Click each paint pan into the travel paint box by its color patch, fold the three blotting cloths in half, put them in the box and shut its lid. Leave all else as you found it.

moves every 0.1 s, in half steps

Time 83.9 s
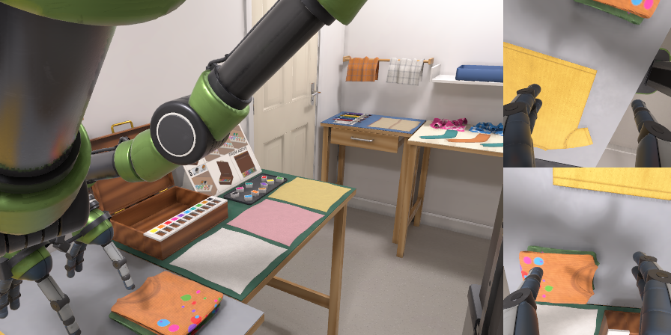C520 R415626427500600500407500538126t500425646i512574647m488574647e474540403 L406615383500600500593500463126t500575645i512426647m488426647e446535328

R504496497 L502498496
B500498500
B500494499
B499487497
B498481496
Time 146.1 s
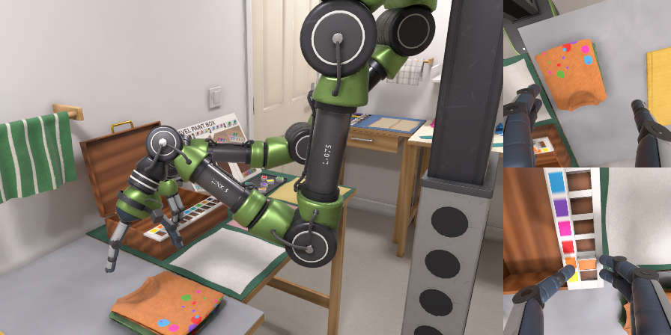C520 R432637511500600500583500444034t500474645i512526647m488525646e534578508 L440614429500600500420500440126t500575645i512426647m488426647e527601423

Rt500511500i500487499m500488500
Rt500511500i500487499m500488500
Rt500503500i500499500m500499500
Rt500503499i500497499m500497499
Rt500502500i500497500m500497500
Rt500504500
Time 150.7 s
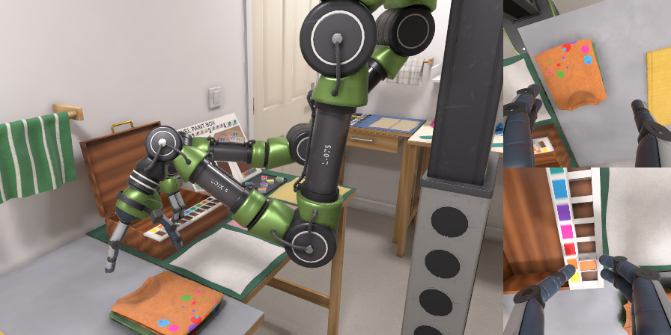C520 R434635513499600500583501444037t500473645i512527646m488528646e535579509 L439614429500600500420500440126t500575645i512426647m488426647e527601423

R565472597500508500500t500498500i500501500m500501500
R575476611500510500500m500498500
R576482612499512499500
R576486612499514499500
R576490612499514499500
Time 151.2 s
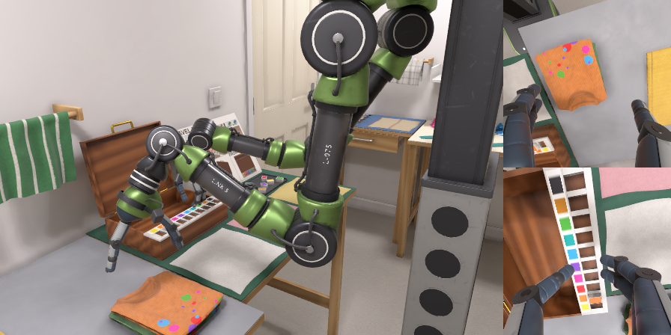C520 R449630536499600499578500438038t500472645i512527647m488527646e547588517 L440614430500600500420500440126t500575645i512426647m488426647e527601423

R575492613500516500500
R575494613501516499500
R576496615501516499500
R578498613501516499500
R576500612500516500500
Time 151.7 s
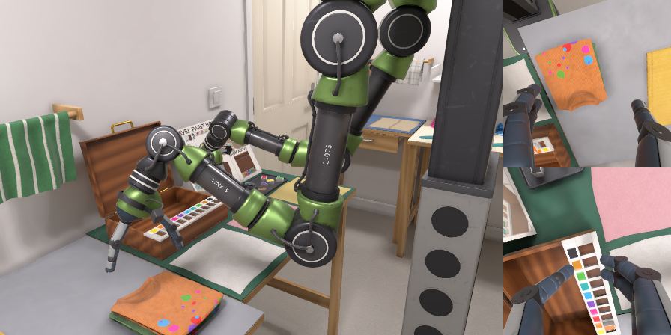C520 R464630559500600499571500429037t500472645i512527647m488527646e557593523 L440614430500600500420500440126t500575645i512426647m488426647e527601423

R576502612500516500500
R575504613500516500500
R575506613501516499500
R575508613501516499500
R576510612501516499500
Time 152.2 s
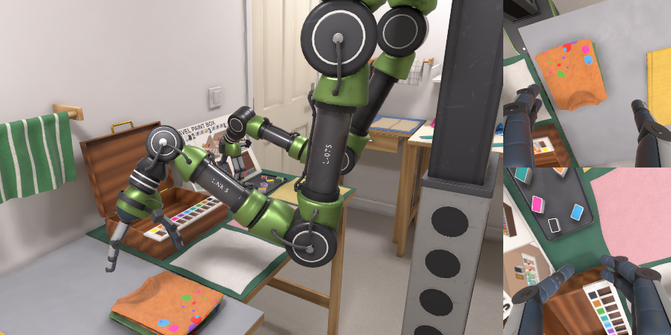C520 R479631582500600499562500422037t500472645i512527647m488527646e564595529 L440614430500600500420500440126t500575645i512426647m488426647e527601423

R575512611500516500500
R575514611500516500500
R575518611501514499500
R575522611501514499500
R573528609503512500500
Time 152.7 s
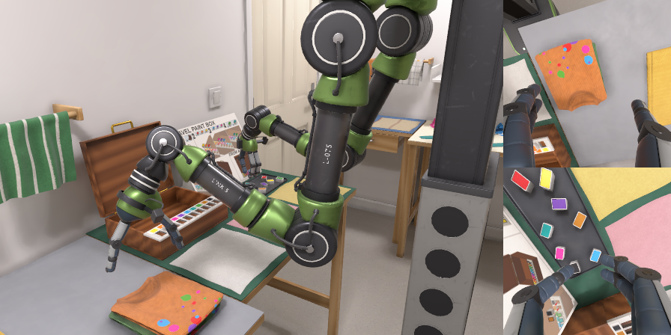C520 R493634603500600499555499416037t500472645i512527647m488527646e568595535 L440614430500600500420500440126t500575645i512426647m488426647e527601423

R572536608501510501500
R569546605501508501500
R563564595
R555576580
R538572552501502499500
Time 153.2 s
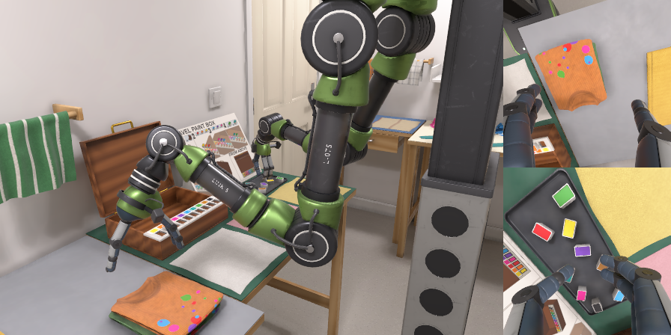C520 R506645624500600499550499413037t500472645i512527647m488526646e571593543 L440614430500600500420500440126t500575645i512426647m488426647e527601423

R520558525
R507534507
hold
R501502499
hold
hold
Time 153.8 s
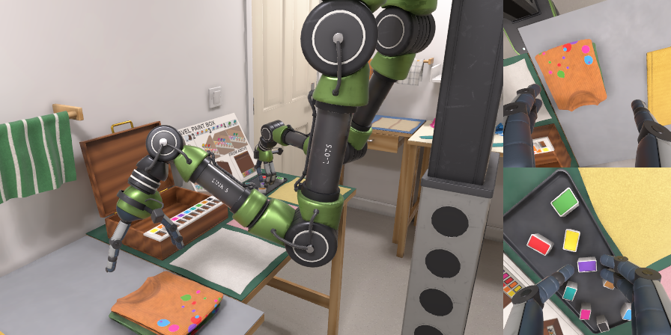C520 R509653627500600499549499413037t500472645i512527647m488526646e571593544 L440614430500600500420500440126t500575645i512426647m488426647e527601423

hold
hold
R500498497
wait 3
R500500497
R497502497
R494506497501502501500
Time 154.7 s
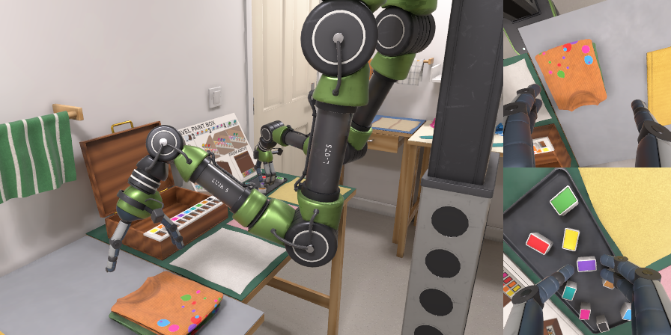C520 R508653627500600500549500413037t500472645i512527647m488526646e571593544 L440614430500600500420500440126t500575645i512426647m488426647e527601423

R494508497
R497510497
R500508497
R501508499
hold
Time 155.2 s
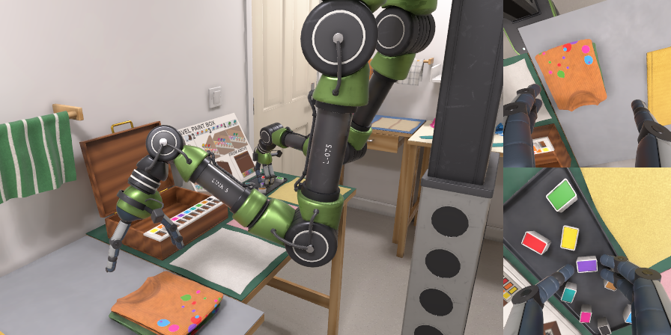C520 R507655626500600500549500413037t500472645i512527647m488526646e571593544 L440614430500600500420500440126t500575645i512426647m488426647e527601423

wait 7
Rt500501500
R503498500t500505500i500495500m500496500
R504498502
Rt500505500i500495500m500496500
Rt500505500i500495500m500496500
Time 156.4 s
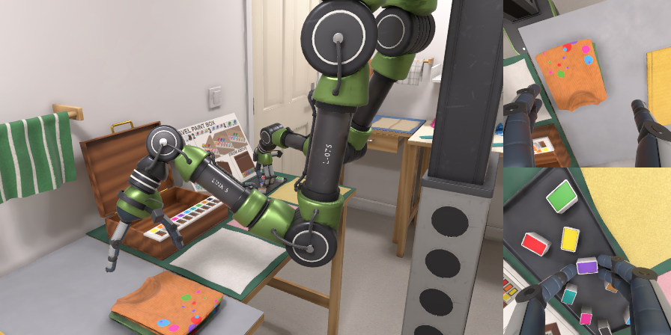C520 R508655627500600500549500413029t500477645i512523647m488523646e571593544 L440614430500600500420500440126t500575645i512426647m488426647e527601423

Rt500505500i500495500m500496500
Rt500499500i500501500m500495500
Rt500507497i500495498m500496498
Rt500514494i500489496m500491497
Rt500521492i500485495m500487495
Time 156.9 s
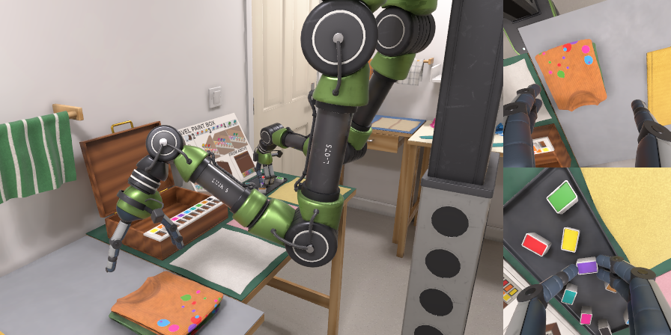C520 R508655627500600500549500413025t500479645i512521646m488521646e571593544 L440614430500600500420500440126t500575645i512426647m488426647e527601423

Rt500519493i500485495
Rt500517494i500484495
Rt500512495m500494498
Rt500509497i500486496m500497500
hold
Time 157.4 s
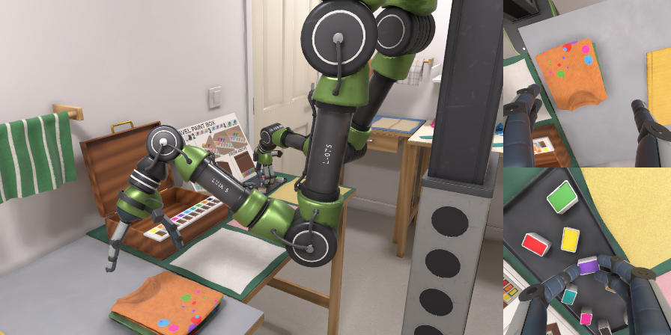C520 R508655627500600500549500413021t500482644i512522647m488517645e571593544 L440614430500600500420500440126t500575645i512426647m488426647e527601423

Rm500496499
hold
R501496499
R501488499
R501480499
R501472499
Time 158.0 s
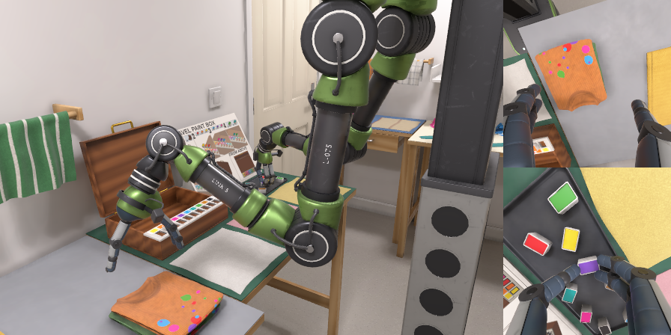C520 R508654627500600500549500413021t500482644i512522647m488517646e571593544 L440614430500600500420500440126t500575645i512426647m488426647e527601423

R493456487
R482430465500498500500
R464416441500496500500
R451418417500494500500
R440432403499490499500t500511496i500484494m500495498
